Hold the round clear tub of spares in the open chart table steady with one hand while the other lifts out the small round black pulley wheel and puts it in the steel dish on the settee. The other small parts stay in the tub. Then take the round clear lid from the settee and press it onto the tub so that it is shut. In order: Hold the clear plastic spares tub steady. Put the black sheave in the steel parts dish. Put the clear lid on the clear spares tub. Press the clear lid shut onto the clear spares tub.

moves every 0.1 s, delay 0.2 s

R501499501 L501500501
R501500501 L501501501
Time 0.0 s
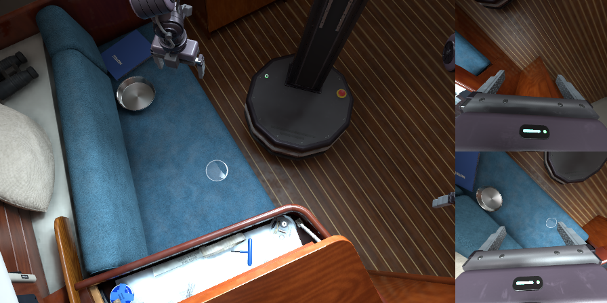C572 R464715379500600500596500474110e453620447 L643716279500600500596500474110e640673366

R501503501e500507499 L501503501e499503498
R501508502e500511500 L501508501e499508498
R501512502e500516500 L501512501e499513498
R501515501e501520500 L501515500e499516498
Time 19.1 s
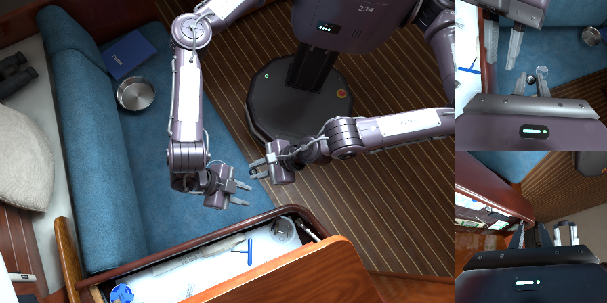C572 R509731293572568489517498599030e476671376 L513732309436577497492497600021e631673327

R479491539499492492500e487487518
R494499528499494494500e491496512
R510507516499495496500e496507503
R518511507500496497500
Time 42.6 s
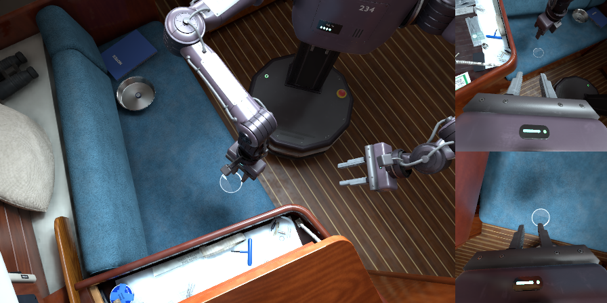C572 R506761312485597479426503567028e472672380 L572719302433574500500500600036e682671344

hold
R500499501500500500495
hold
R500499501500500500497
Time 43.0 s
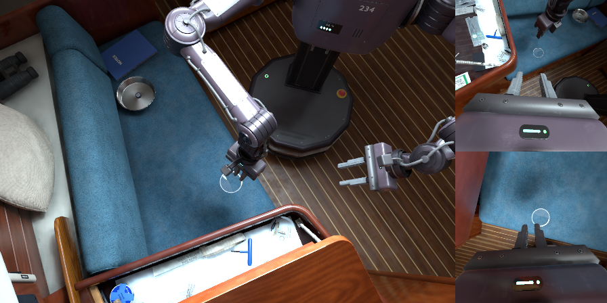C572 R506761312485597479426503567014e472672380 L572719302433574500500500600036e682671344

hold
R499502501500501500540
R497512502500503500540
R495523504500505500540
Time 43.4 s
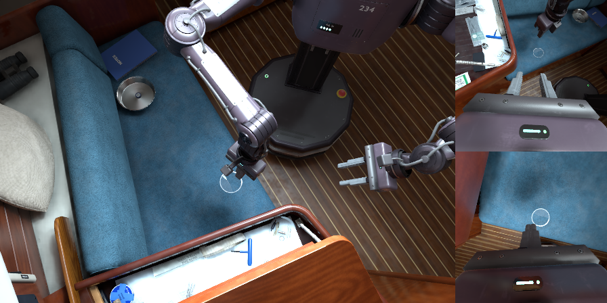C572 R506761312485597480426503567000e472672380 L572719302433574500500500600036e682671344

R493533506501507500540
R492539506501509500540
R491542506501510500540
R491543506500510500540
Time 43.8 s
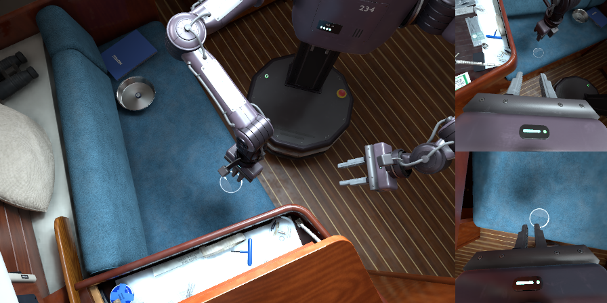C572 R504769313484597481430502571013e472677379 L572719302433574500500500600036e682671344

R491541507500510500540
R492538507501509500537e509518494
R494529505501507500500e509513494
R496518503500505500500e506512497
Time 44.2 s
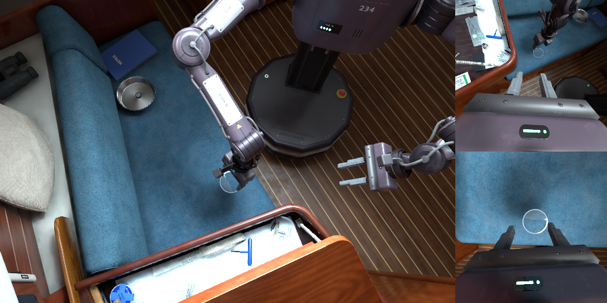C572 R500790316481597486443501582078e474687378 L572719302433574500500500600036e682671344

R498508502
hold
R500499501
hold
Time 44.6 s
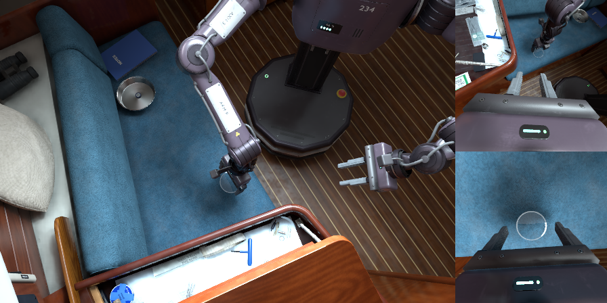C572 R498799317480597488450500587100e476691376 L572719302433574500500500600036e682671344

R500501501500500500493
R500509501
R500517500500500499500
R500519500
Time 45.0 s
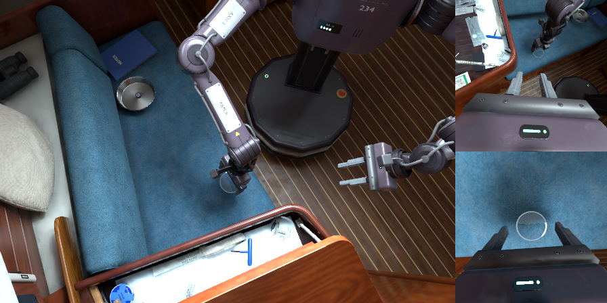C572 R498800317480597488450500587100e476692376 L572719302433574500500500600036e682671344

R500517500500500499497
R500513501
R500508501
R500505501
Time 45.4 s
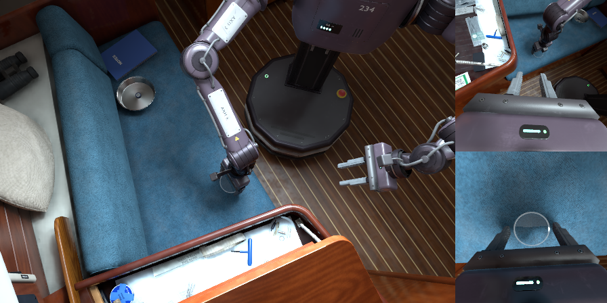C572 R498808317481598489450500587090e479696376 L572719302433574500500500600036e682671344

R500504501
hold
hold
hold
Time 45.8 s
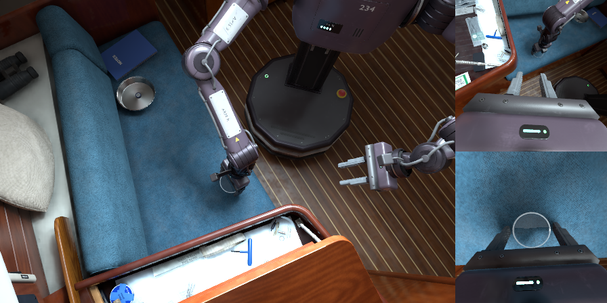C572 R498810317481597489450500587090e479698375 L572719303433574500500500600036e682671344

hold
R500504501500500500493
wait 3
R500504502500500500493
hold
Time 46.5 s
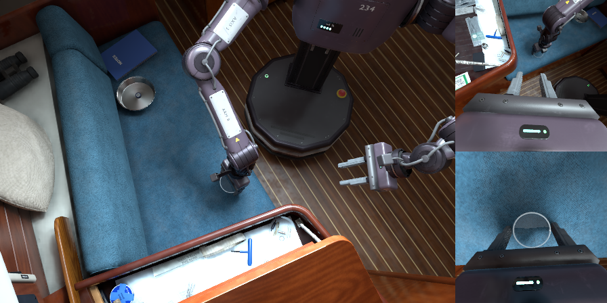C572 R498810316481598489450500587083e480698375 L572719303433574500500500600036e682671344

R499504502500500500493
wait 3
R499499502
R499494502
R500487501
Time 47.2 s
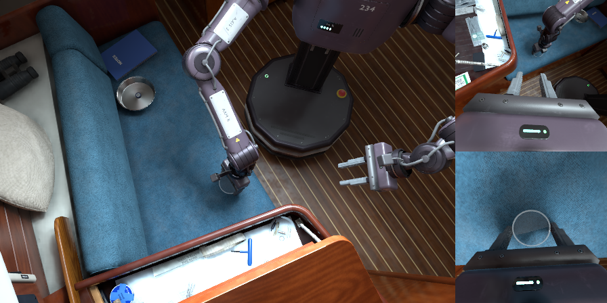C572 R498810316481598489450500587081e480698375 L572719302433574500500500600036e682671344

R500481501
R500480501
R500482501
R500489501
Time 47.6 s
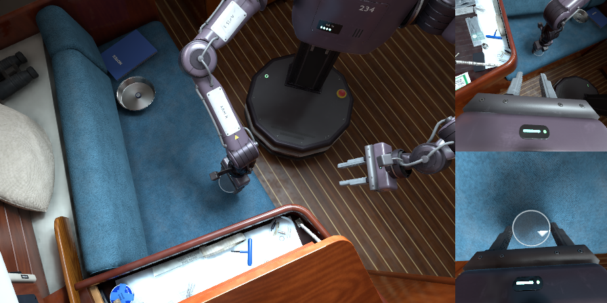C572 R498804317481597489450500587081e478695376 L572719302433574500500500600036e682671344

hold
hold
R500499500
hold
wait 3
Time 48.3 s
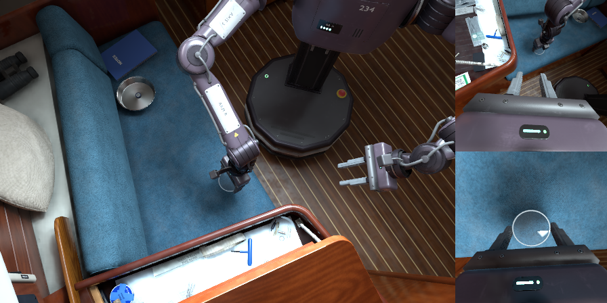C572 R498801317481598489450500587081e476693377 L572719302433574500500500600036e682671344

R502488497500496499500
R505476493500491499500e499486498
R509465490499487500500e499478497
R511458489499485500500
R512454488499484500500
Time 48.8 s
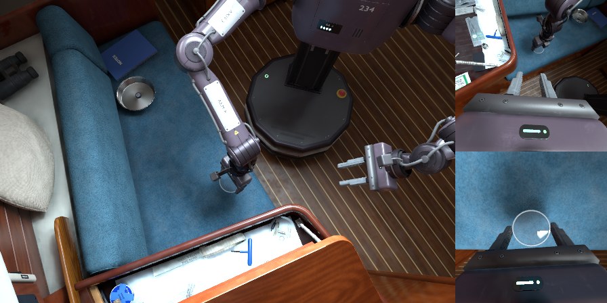C572 R499794314483598487442501582081e475689377 L572719302433574500500500600036e682671344

R512453487499483499500
R512452487499483499500
R512452487499483500500
R513453487499483500500
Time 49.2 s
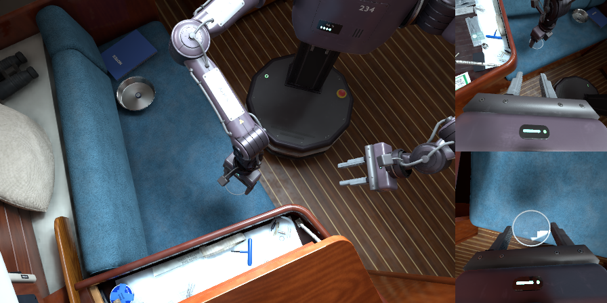C572 R505773308488597481423503564081e474679377 L572719302433574500500500600036e682671344

R514454486499483499500e507475498
R516456483499483499500e511477495
R519460479499484500500
R524470474499486500500
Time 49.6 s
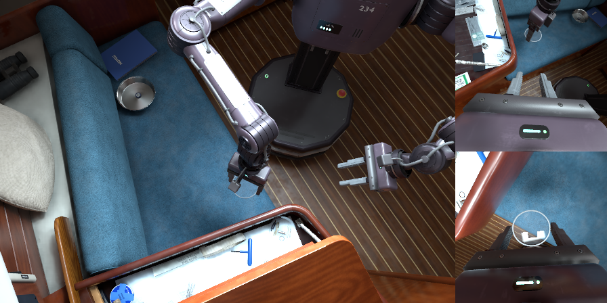C572 R511753302494597477409504542081e475668377 L572719302433574500500500600036e682672344

R527480471499489500500
R529489468499492499500
R530495467499493499500
R527499470499494500500
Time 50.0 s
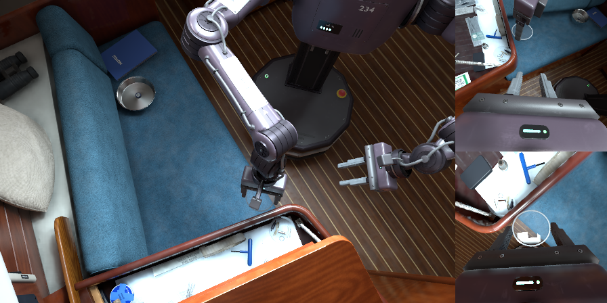C572 R521741289499597475403505523081e485662371 L572719302433574500500500600036e682672344

R522500473499496500500
R516501476499498500500
R511502479
R508503482
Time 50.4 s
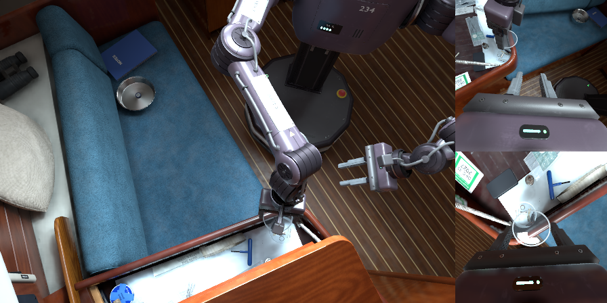C572 R533741275501597475401505515081e502663362 L572719302433574500500500600036e682672344

R506506485
R504510491
R503514498
R501515501
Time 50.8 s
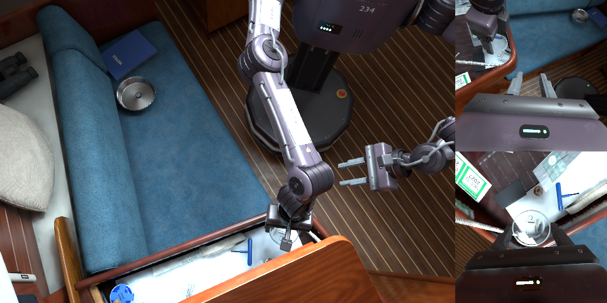C572 R536743267501597475401505515081e517668358 L572719302433574500500500600036e682672344

R500514503
R500508503
R500502503
hold
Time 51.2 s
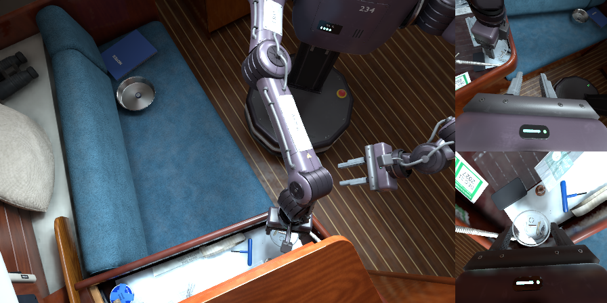C572 R537750266501597475401505515081e520672357 L572719302433574500500500600036e682672344

hold
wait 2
R499499504
R498499505
hold
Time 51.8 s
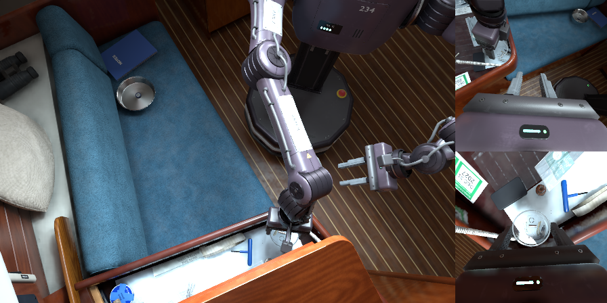C572 R537750267501597474401505515081e520672357 L572719302433574500500500600036e682672344

hold
hold
R500506505502497502500
R500511507504495503500
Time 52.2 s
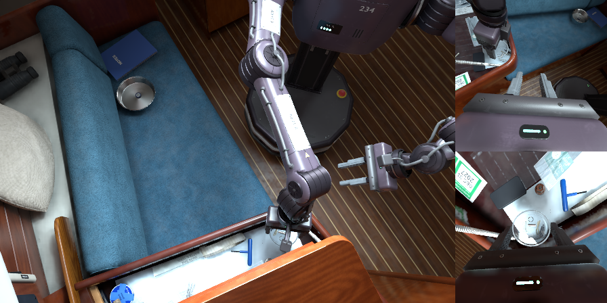C572 R537750267501597474401505515081e518672357 L572719302433574500500500600036e682672344

R500511507505496503500
R500508506504497503500e528512499
R501505506502498502500e514506500
R498503505e503503500
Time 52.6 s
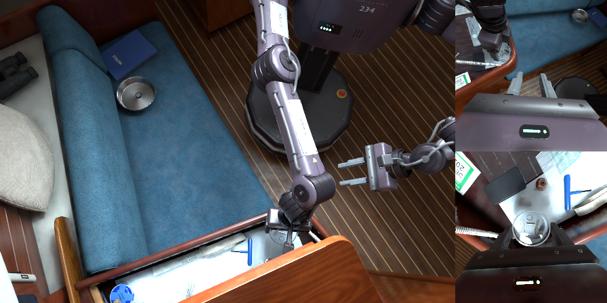C572 R537754268499598481400501510081e526675356 L572719302433574500500500600036e682672344

R498503504500499500500
R499503504
hold
R499500504
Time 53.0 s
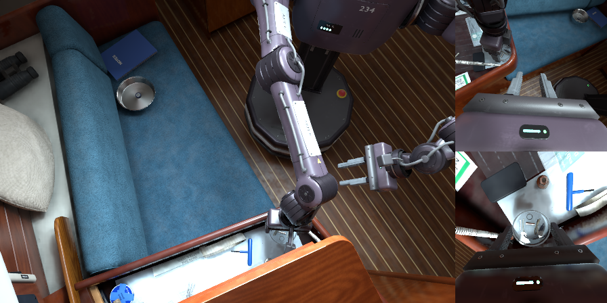C572 R537756269498598482400499508081e528676356 L572719302433574500500500600036e682672344

hold
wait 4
R498499504
hold
hold
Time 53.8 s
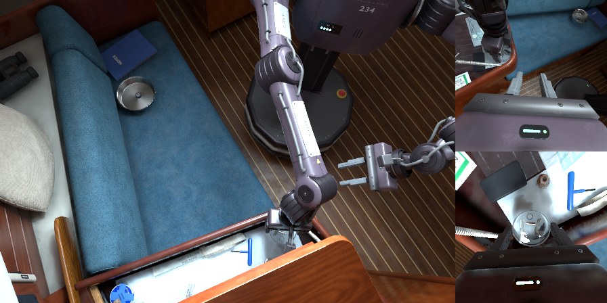C572 R537756269498598482400499508081e528676356 L572719302433574500500500600036e682672344

R499499505500500500510
R499499505500500500505
hold
hold
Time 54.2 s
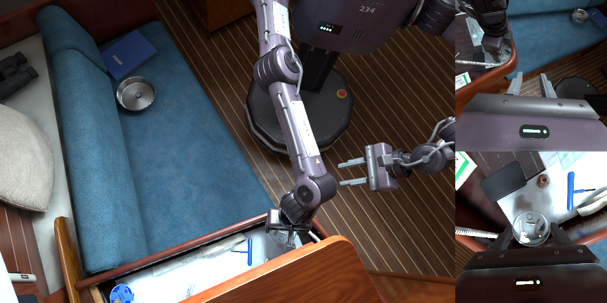C572 R537756269498598481400499508081e527676356 L572719302433574500500500600036e682672344

hold
hold
hold
R499497503
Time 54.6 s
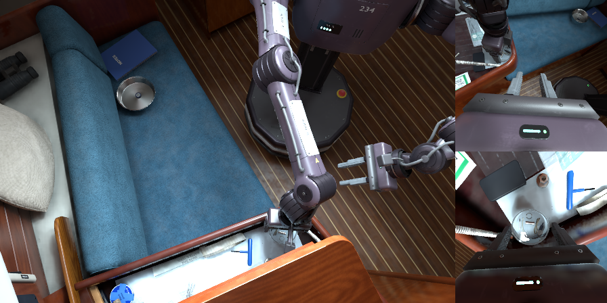C572 R537756270498598482400499508086e526675356 L572719302433574500500500600036e682672344

R499495503500500500493
R499496500
R499498498
R500499499
hold
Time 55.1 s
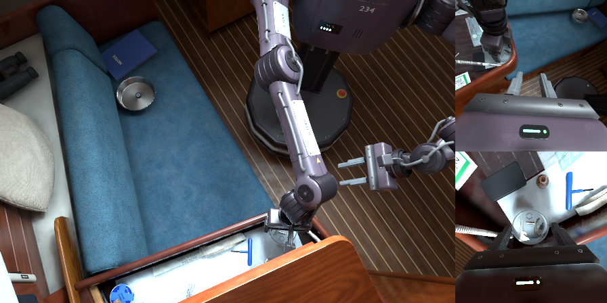C572 R537755269498598482400499508086e528676356 L572719302433574500500500600036e682672344

R499499504500500500493
hold
R499499503499500500493
R499499503
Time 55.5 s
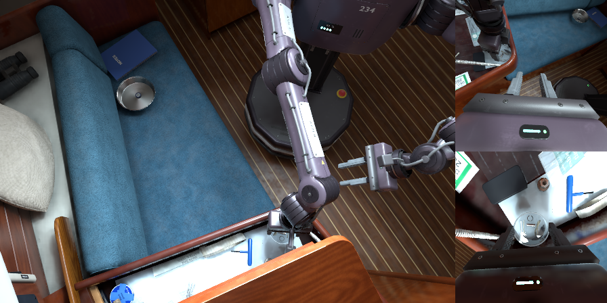C572 R537755268498598482400499508072e532678357 L572719302433574500500500600036e682672344

R499499504500500500493
hold
R499499504500500500493
R499499504
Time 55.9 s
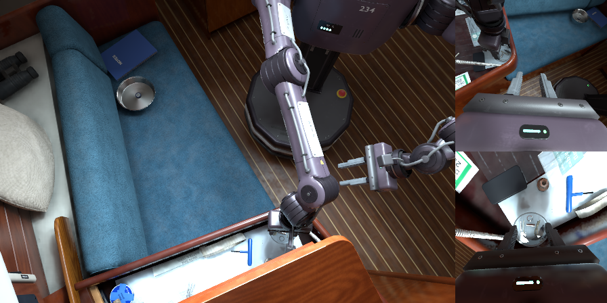C572 R537755268498598482400499508058e531678357 L572719302433574500500500600036e682672344

hold
hold
R500502503e500501500
R500505503e500502500
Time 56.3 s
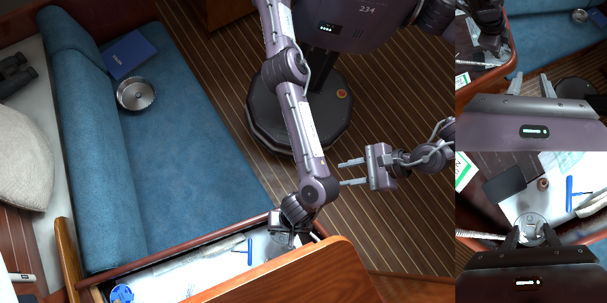C572 R537755268498598482400499508051e532678357 L572719302433574500500500600036e682672344

R499508503e500504500
R500510503e501506500
R499513504
R499517504
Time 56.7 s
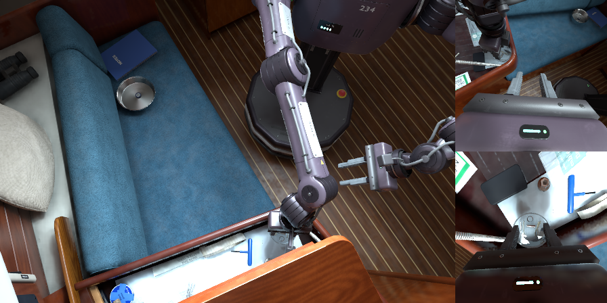C572 R537757268498598481400499508051e531677357 L572719303433574500500500600036e682671344

R500518504
R500516504501500500500
R500510504
R500504504
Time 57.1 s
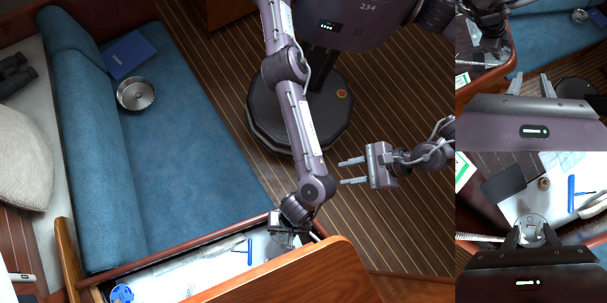C572 R537757268498598481400499508051e531678357 L572719303433574500500500600036e681671344

R500497504
R500491504
R499490503
hold
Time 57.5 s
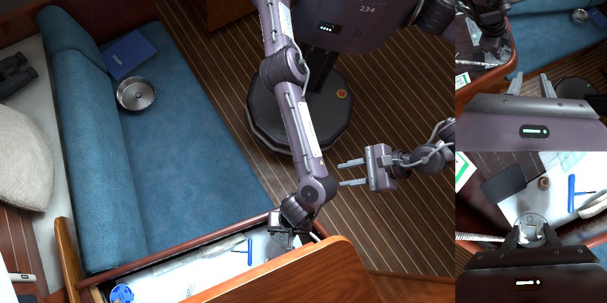C572 R537757268498598482400499508051e530677357 L572720302433574500500500600036e681672344

hold
hold
R498489505497500498500
R496476508495500497500
